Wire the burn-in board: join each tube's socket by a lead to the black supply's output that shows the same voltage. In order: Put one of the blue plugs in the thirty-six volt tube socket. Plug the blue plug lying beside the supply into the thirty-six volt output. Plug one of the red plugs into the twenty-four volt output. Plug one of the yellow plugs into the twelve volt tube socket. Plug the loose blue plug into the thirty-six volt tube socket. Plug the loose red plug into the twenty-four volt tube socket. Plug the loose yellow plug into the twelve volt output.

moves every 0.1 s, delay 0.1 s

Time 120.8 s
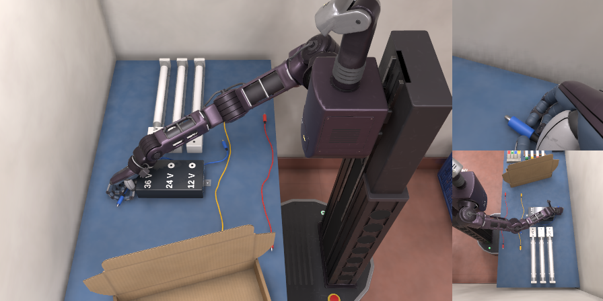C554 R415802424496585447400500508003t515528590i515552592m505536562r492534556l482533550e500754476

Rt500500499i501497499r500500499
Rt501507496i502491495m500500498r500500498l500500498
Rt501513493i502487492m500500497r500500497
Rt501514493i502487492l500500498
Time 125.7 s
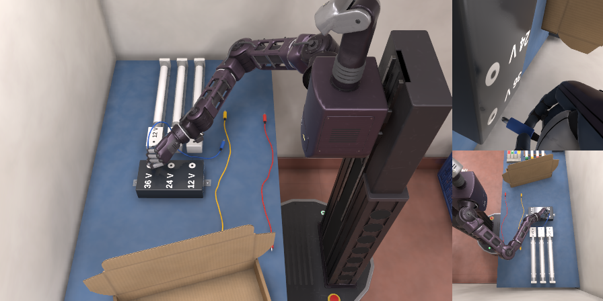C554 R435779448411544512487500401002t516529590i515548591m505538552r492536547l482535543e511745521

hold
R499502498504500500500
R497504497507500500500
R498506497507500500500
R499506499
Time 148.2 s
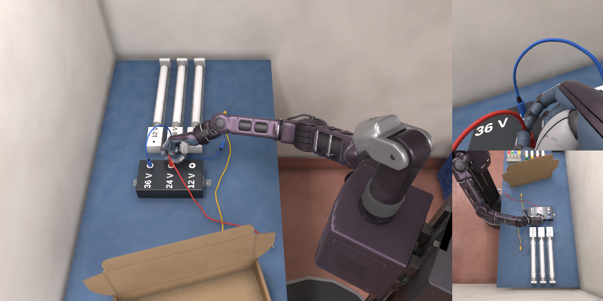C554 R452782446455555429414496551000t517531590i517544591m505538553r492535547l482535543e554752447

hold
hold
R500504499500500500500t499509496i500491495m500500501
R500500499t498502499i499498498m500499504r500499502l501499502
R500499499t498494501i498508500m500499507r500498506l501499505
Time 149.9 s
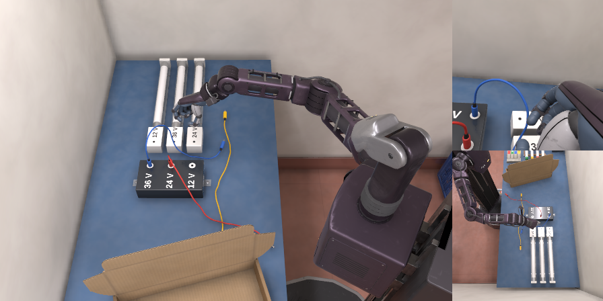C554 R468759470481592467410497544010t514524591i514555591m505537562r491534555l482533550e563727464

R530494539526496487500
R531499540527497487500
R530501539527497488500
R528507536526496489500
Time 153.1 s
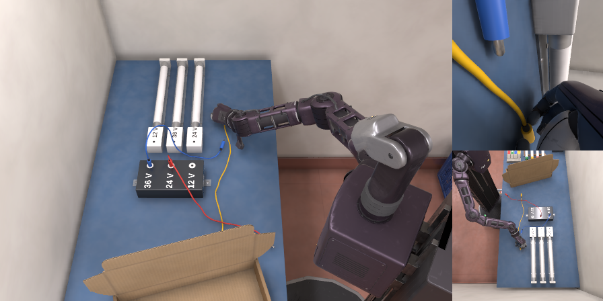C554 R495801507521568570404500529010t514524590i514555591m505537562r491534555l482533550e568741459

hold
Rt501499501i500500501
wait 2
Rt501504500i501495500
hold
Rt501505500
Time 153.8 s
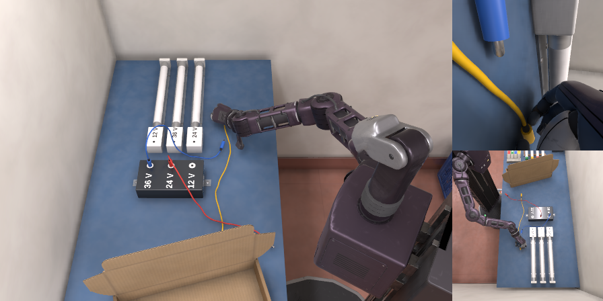C554 R495801507521568570404500529008t514525590i515554592m505537562r491534555l482533550e568741459

Ri500494500
hold
R502502499t500497500i501494500
Ri501494499
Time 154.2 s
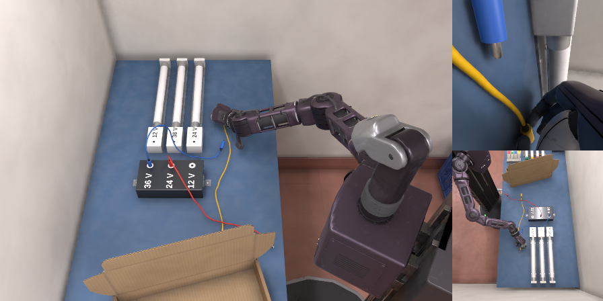C554 R494801506521568570404500529004t515528591i515552593m505537562r491534555l482533550e567741459

Ri501493499
Ri501493499
hold
Ri501493498
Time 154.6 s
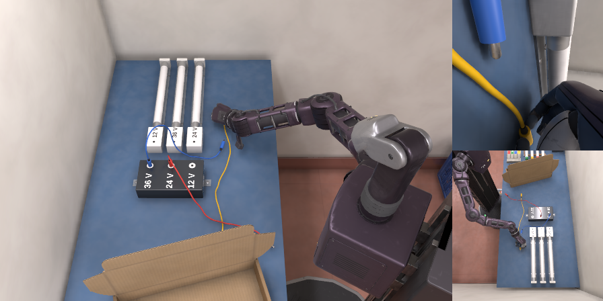C554 R494800506521568570404499529006t514524591i515549593m505537562r491534555l482533550e568741459

Rt501503499i501495497
Rt501510496i502490493m500500498r500500498l501500498
Rt502516493i504485490m500500497
Rt502516492i504484489r500500498l501500498
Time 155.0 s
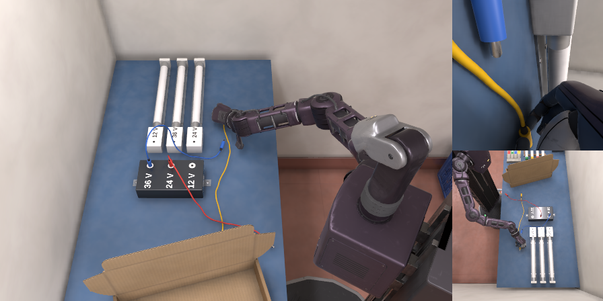C554 R495801507521568570404500529003t515527590i515547592m505537561r491534554l482533549e568741459

R501502499m500500497r500500498l500500498
Ri504483489r500500498
Rm500500497r500500498l500500498
Rr500500498
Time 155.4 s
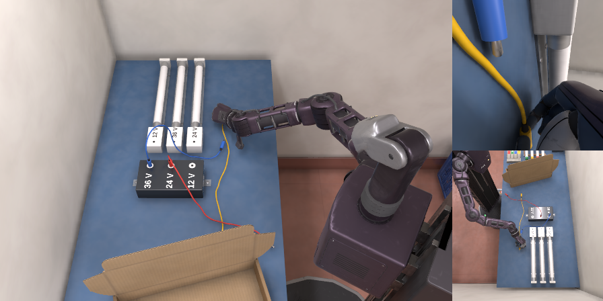C554 R495801507521568570404500529002t515527590i515547592m506537557r491534552l482533547e568741459

hold
R501500499m500500498r500500498l500501498
R501497499
R501492500
R501485500t501514493i504485490m500501498r500501498l500501499
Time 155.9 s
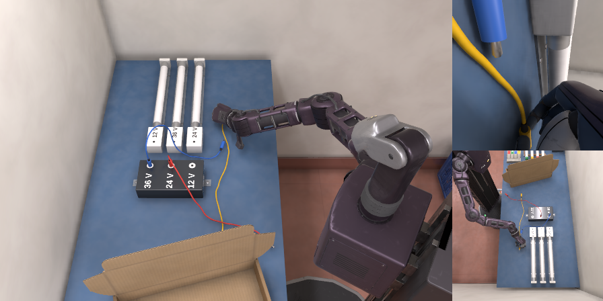C554 R495800507521568570404500529002t515527590i515547592m506537554r492534549l482534544e568740460

R500480499t500509495i502489493l500501499
R500479498t500506497i502491495l500501499
R500484499r500501499
R500491499
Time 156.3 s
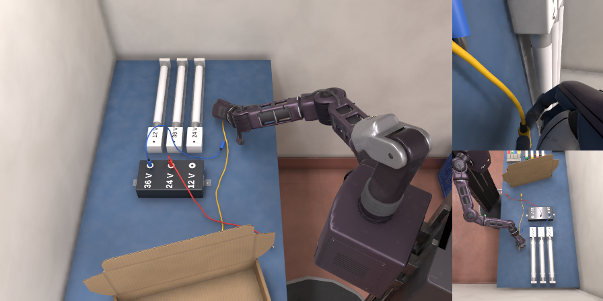C554 R495793507521568570404500529003t515527590i517547593m506538553r492535548l481535543e570737461

Ri500492495r500501499
hold
hold
hold
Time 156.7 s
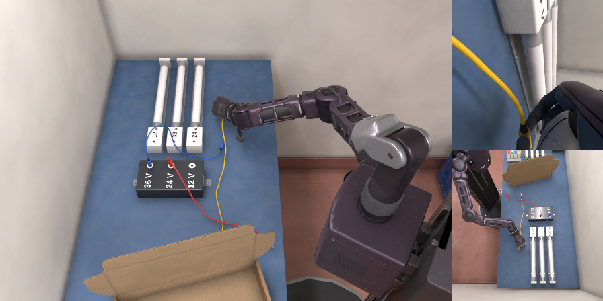C554 R495792507521568570404500529003t515526590i515546592m506538553r492536547l481536543e570737462

R498493498497502501500
R494484496493504502500e497490503
R488470493487507505500e493481506
R482461490481509508500e490479506
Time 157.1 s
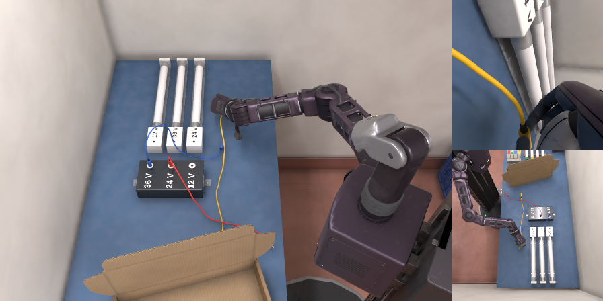C554 R493787505522575562406500534003t515526590i515546592m506538553r492536547l481536543e569733463

R478455489477511511500
R475454487476512512500
R471458485476513513500
R467466482476513514500
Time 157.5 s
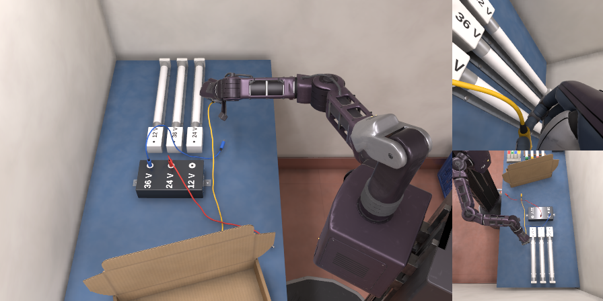C554 R483770500516593532413498549003t515526590i515546592m506538553r492536547l481536543e563726464

R463475479477513515500
R460481477478513517500
R458486475479512518500
R458488475480512519500t501509496
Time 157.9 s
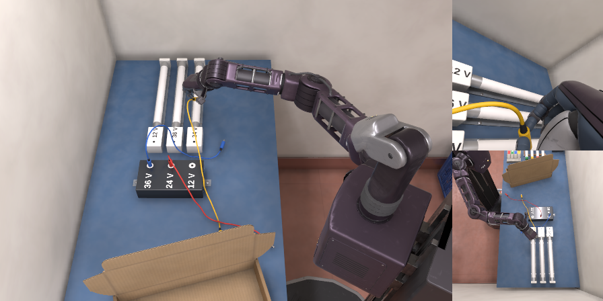C554 R467763491498600501423497563003t515526590i515546592m506538553r492536547l481536543e552725460

R459491475480512519500t501510495i502490494
R460496476481512520500t501512494i503488492
R464508477483512521500t501513493i502487491e487515487
R467522478483512522500t502515492i503486490e491523485
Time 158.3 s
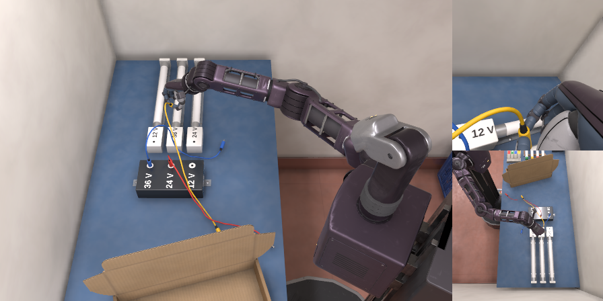C554 R450761481470593478435497576003t514526590i516546592m506538553r492536547l481536543e544729455

R471532481484512523500t502516491i503484488e494529483
R474537483486511522500
R480537486489509519500
R487535490493507514500t502518491i503483488
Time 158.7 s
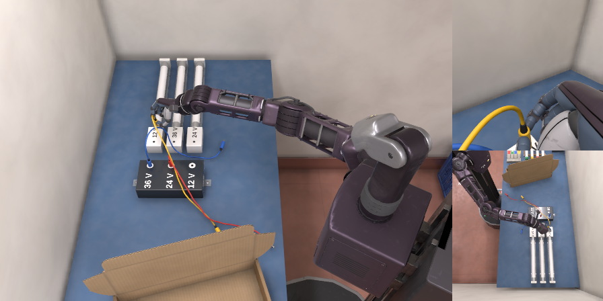C554 R439774474442575468448496585003t515527590i516546592m506538553r492536547l481536543e541739447

R494527494497504508500
R497518496499502503500t502516492i503484489
R499509498t501511495i502487492
Rt501509497i502489494
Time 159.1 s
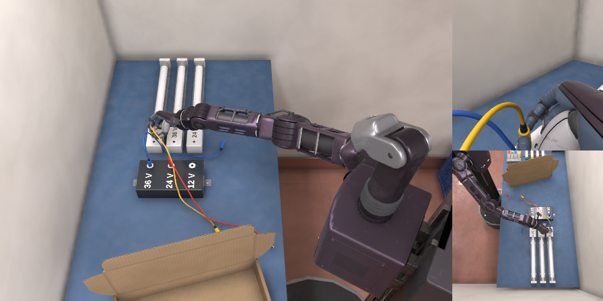C554 R436782473436569468451495587003t514527590i516547593m506538553r492536547l481536543e538743443

Rt501509496
hold
R500499498
R499500498
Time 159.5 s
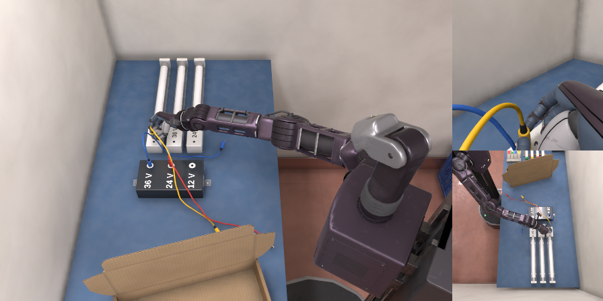C554 R436782473436570468451495587003t514527591i515546593m506538553r492536547l481536543e538743443

R499502498499500501500
R499505498498500501500
R500506498
R500506498
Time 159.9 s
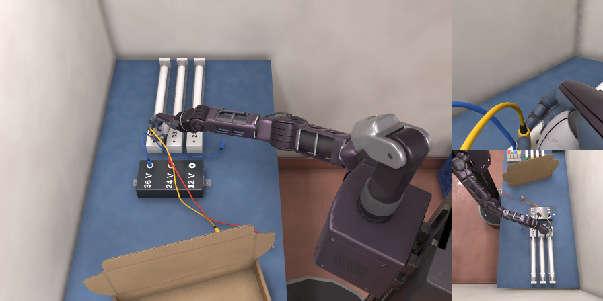C554 R436784473435568467451497587003t514527591i515546593m506538553r492536547l481536543e537743441

R500507498
R501506499
R501504499
Rt501512495i502488492
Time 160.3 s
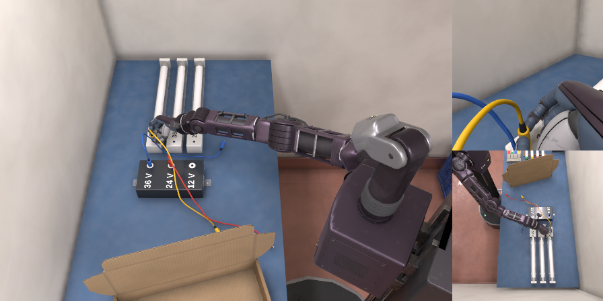C554 R436786473435568467451496587003t515527591i515546593m506538553r492536547l481536543e536743440

Rt501513494i503487491
R500501499t501515493i502485490
Rt502519490i503482487
R500502499t503522487i505479483
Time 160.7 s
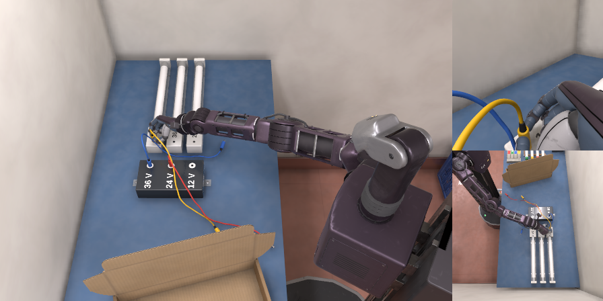C554 R436786473435568467451496587003t515527591i516546593m506538553r492536547l481536543e536743440

R501504498
R501505498
R501506498
R501506498
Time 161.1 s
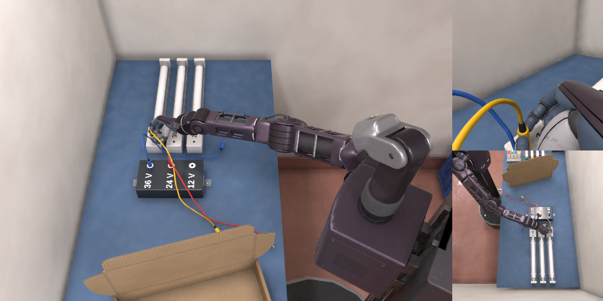C554 R436787473435568467451496587003t515526591i515546593m506538553r492536547l481536543e536743440

hold
hold
hold
R501502499500500500500t502523486
R500499499t501518490i503485488m500500502r500499501l501499502
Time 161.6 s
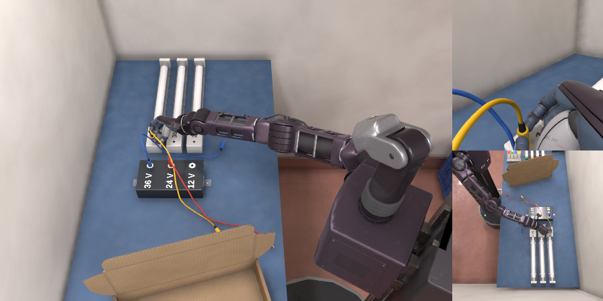C554 R436787473435568467451496587003t515526591i515546593m506538553r492536547l481536543e536744440

R500498499t500507496i501498495m500500505r500498506
R500497498t499499499i499507498m500498507r500499505l501498506
R500494498t499498499i499508499m500499507r500499503
R500491498i499508500r500500502
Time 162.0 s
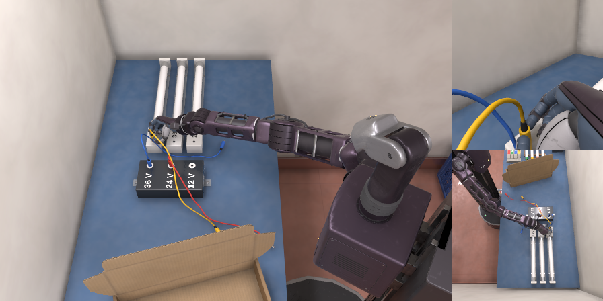C554 R436786472435568467451496587005t515526590i515552591m506536560r492534552l482533548e537744441

R500491498t500498500i500503500
R500493498r500500502l500500501
Rt500500501
Ri500499501r500500502
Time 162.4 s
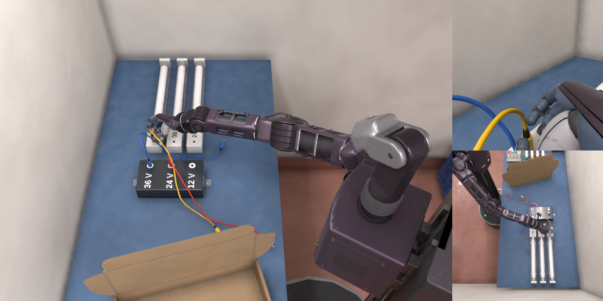C554 R436783472435568467451496587009t514524590i515555591m506536562r492534554l482533550e537744442

R501499499
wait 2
Rt500504500i500495500
hold
Ri500494500
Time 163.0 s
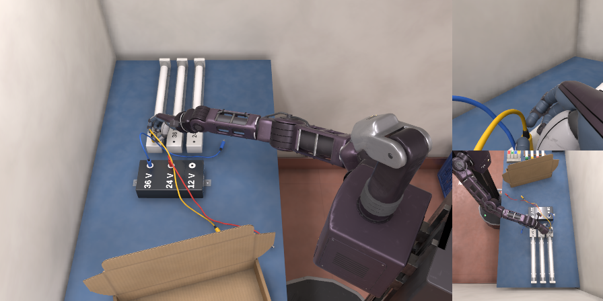C554 R436783472435568467451496587004t514527591i515551592m506536562r492534555l482533550e538744442

Rt500502500i501494500
Rt500497499i501494499
R500499499t500499499i500498499
Rt501504497i501496497
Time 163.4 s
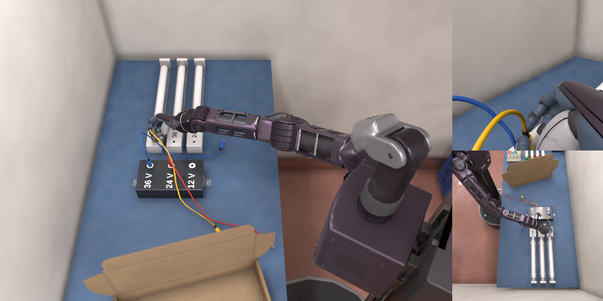C554 R436783472435568467451496587002t514526590i516545592m506536562r492534555l482533550e538744442

Rt501509497i501493496m500500498r500500497l500500498
Rt501511496i502491495m500500497
hold
R500501499t501511495i502490494m500500497r500500498l501500498
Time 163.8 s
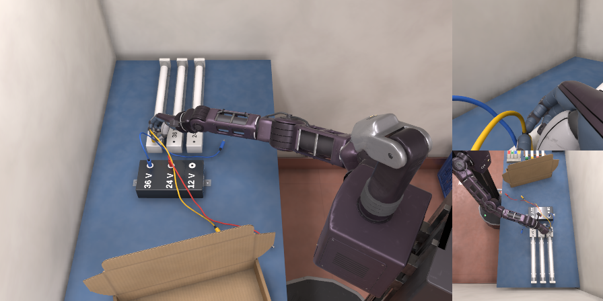C554 R436783472435568467451496587000t514529590i516545592m506537559r492534553l482533548e537744442

R500505499r500500498
R500510498m500500497r500500498l501500498
R501513498r500500498l500500498
R501513499
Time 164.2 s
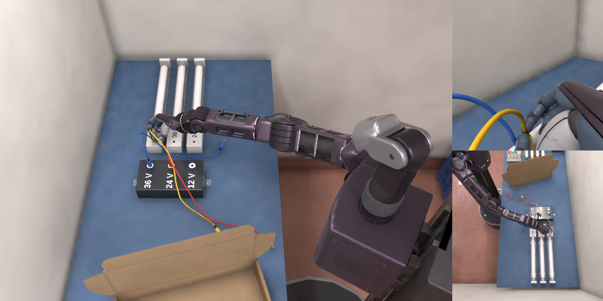C554 R436785472434567467451495587000t516529590i516545592m506537556r492534550l483533545e536744441

R501510499t500511495m500500498r500500498l500500498
hold
hold
Rm500501499r499501499l500501499
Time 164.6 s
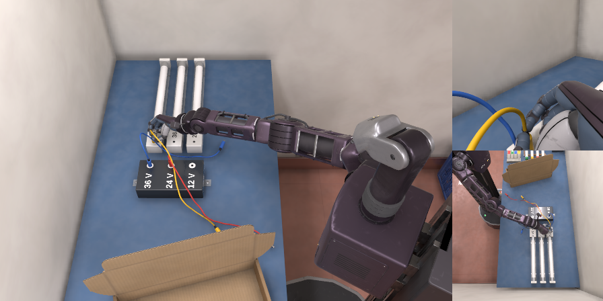C554 R436785472434567467451495587000t517529590i517545591m506537554r492534548l482533544e536743440

R501508498t499510496i501491495l500501500
R500503499500500499500t499504498i500498498m500500502r500500501l500500502
R500499499500500500500t498496501i499508500m500499506r500499505l500499503
Rt497492501i498513501m499499507l500499505
R501498499t498494501i498510501m499500506
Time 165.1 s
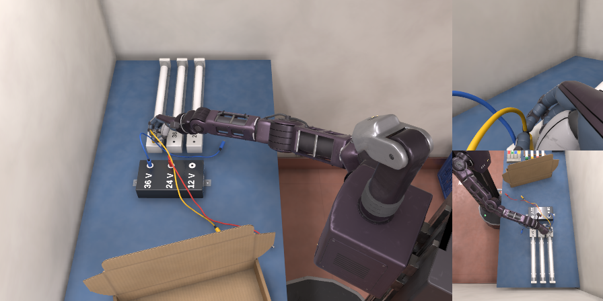C554 R436785473434567467451495587002t516528590i516549591m506536558r492533551l482533546e537744441

R505496501t498496501i499504500r500500502l500500503
R511489504501499499500r500500502
R518482507503497495500t500501500
R522475508506494490500r500500502e524488525
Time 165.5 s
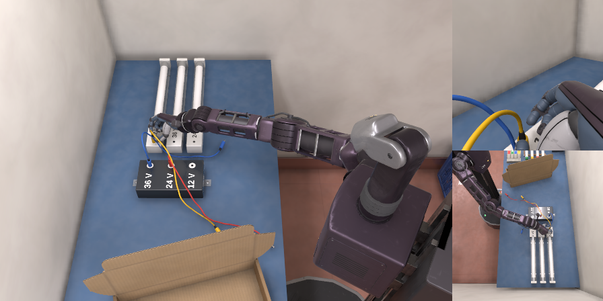C554 R438783474435568467451495587011t514523591i515556592m505537562r492533554l482533549e542744445

R524469505510490485500e520479528
R524464502513487481500
R524461498515485479500
R525461497517485479500
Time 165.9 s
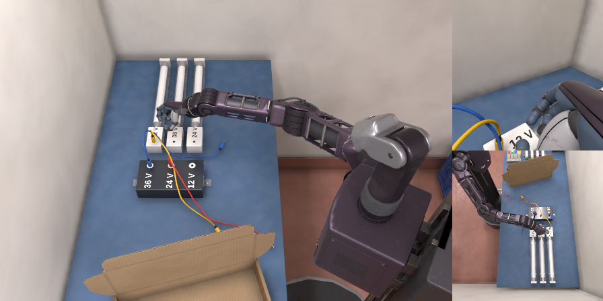C554 R448771476455584470439495579010t514524591i515556592m505537562r492533556l482533550e548735454

R527465496518485480500
R530472496518485481500
R535482496519485482500
R539491495520485483500
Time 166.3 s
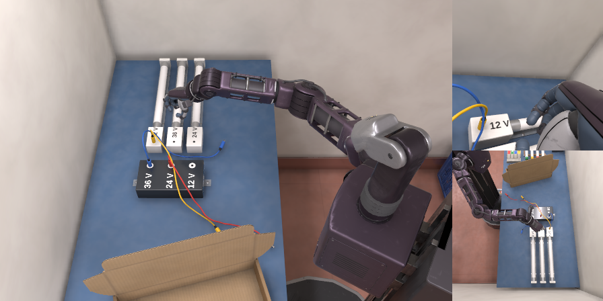C554 R460760476483598486424496564010t514524591i515556592m505537562r492533556l482533550e553726460

R541499495522485484500
R539507495522484485500
R533519495523484486500e521498507
R527529494523485487500
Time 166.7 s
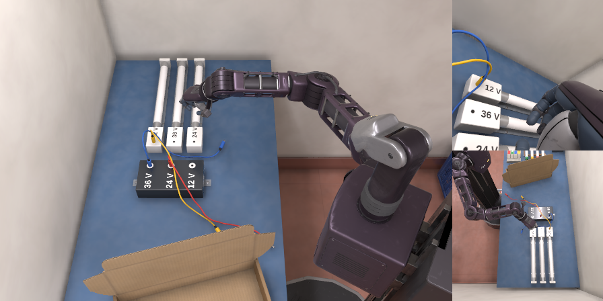C554 R476760475504599514412497547010t514524591i515556592m505537562r492533556l482533550e563725464

R522536494524485489500
R521540495524485490500
R521542496525485491500
R521542496525486493500
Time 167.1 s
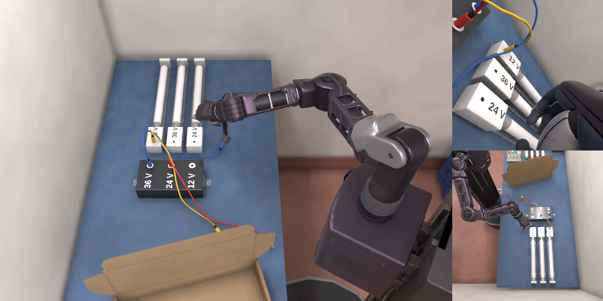C554 R485774475512588547404499527010t514524591i515556592m505537562r492533556l482533550e568730464

R518541495523486495500
R513538496518488497500
R507529497511493498500
R503519498506497499500
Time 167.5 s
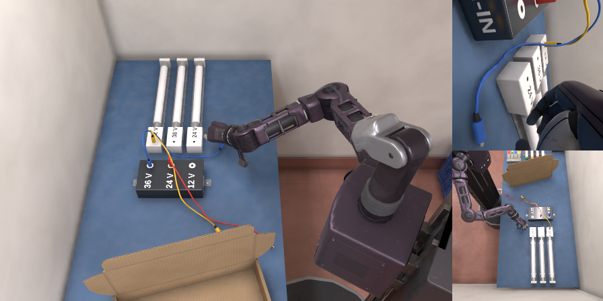C554 R491789475507570571401500510010t514524591i515556592m505537562r492533556l482533550e572737462

hold
hold
hold
hold
R500505500500501500500
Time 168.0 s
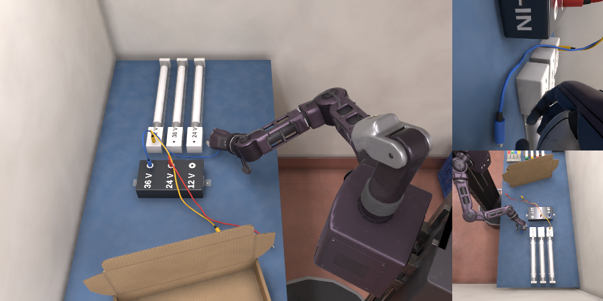C554 R491793474507568573400500509010t514524591i515556592m505537562r492533556l482533550e572738461

R500512500500502500500e496503498
R500517500500502500500
R499517500500502501500
R500514500
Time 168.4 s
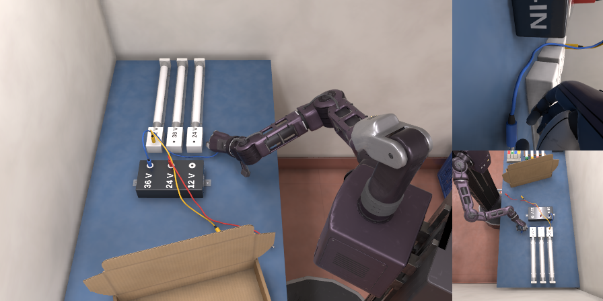C554 R491798475508568573401500511010t514524591i515556592m505537562r492533556l482533550e570740460

R500509500500501500500
R500505499
hold
Rt501500500
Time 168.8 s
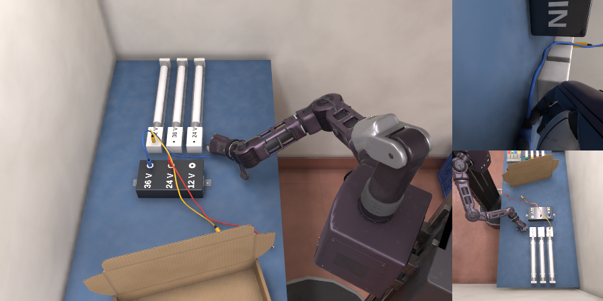C554 R491801475509568573401500512010t514524590i515556591m505537562r492533556l482533550e569742459

hold
Rt501499500
Rt501504500i501495500
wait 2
Rt500502500i500494500
hold
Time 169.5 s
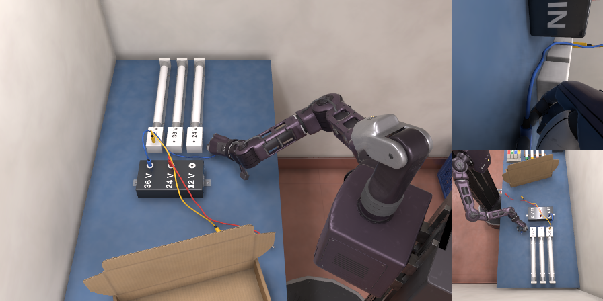C554 R491801475509568573401500512005t515527591i515553592m505537562r492533556l482533550e569742459

R501501500t500497500i501494500
Ri501494499
Ri501493499
Ri501494499
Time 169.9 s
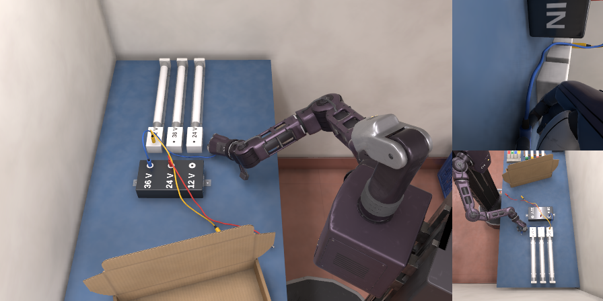C554 R491801475508568573401499512005t514525591i515549593m505537562r492533556l482533550e569742459

Ri500498499
Rt501507498i502493496m500500499r500501499
Rt502513494i503488492m500500497r500500497l501500498
Rt502517491i503484489
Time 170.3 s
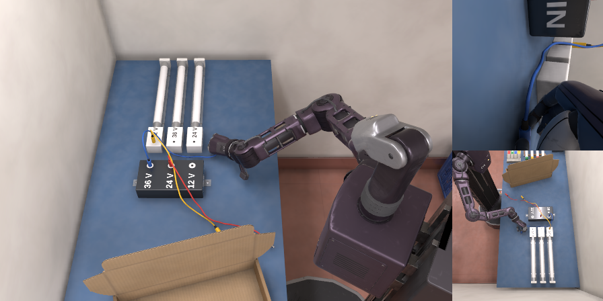C554 R491801475509568573401500512003t515526590i516547592m505537561r492534555l482533550e569742459

Rm500500497r500500498
Rt502517491m500500497r500500498l501500498
Ri503484490r500500498
Rm500500497r500500498l500500498
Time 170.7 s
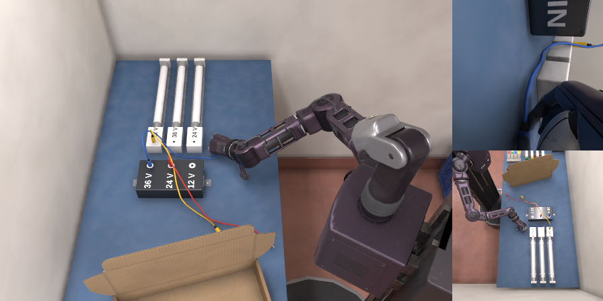C554 R491801475509568573401500512003t514527591i516547592m505537557r492533551l483533546e569742459

hold
Ri503484489m500500498r500500498l500500498
hold
R501499499m500501498r500501498l500501498
R501496499
R501491500
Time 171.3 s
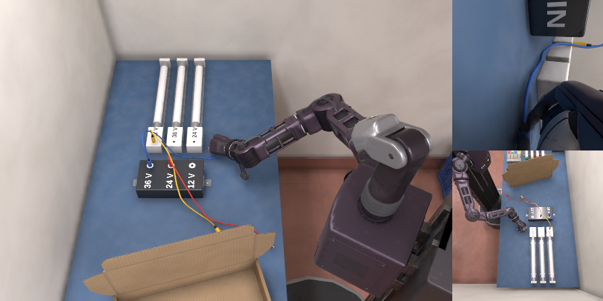C554 R491800475509568572401500512003t514527591i516546592m505537553r492534548l482534543e570742459

R500484500t502512493i502488493r500501499l500501499
R500480499t501508496i501492496
R500480499
R500484499r499501499
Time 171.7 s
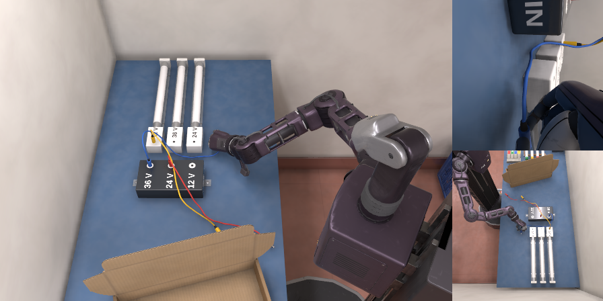C554 R491794475509568572401500512003t514526591i515546592m505538553r492535548l482535543e571739461

hold
R500497499
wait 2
R499493499497501501500
R496486499493503501500
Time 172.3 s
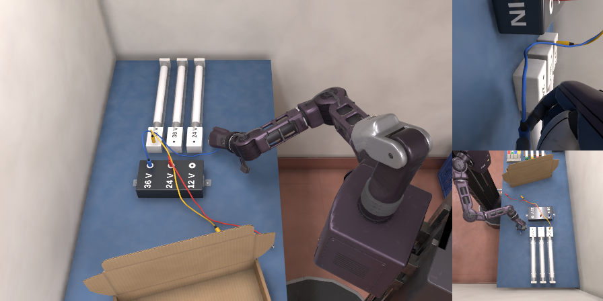C554 R491792475509568572401500512003t514526591i515546592m505538553r491536547l482535543e571738461

R492474501486506503500
R489465501480509504500
R487459501476510506500e498475509
R487458501474511507500
